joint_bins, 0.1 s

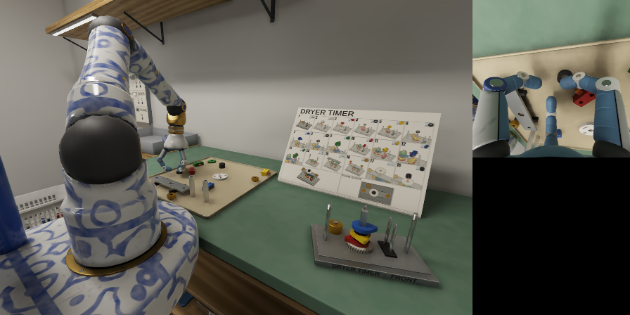R joints -59 46 -33 91 30 60 56, 437 298 21, -14 -3 -99, 76 -65 -8, 32, tips 0 -25 133, 21 12 133, -21 12 132. Torso joints 522. Base. Camera -95 -360 320, 79 54 -29, 57 -82 0

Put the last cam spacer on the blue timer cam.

126 125 127 131 129 119 127 64 128 128 128 128 128 128 128 128 128 128 128 128 128
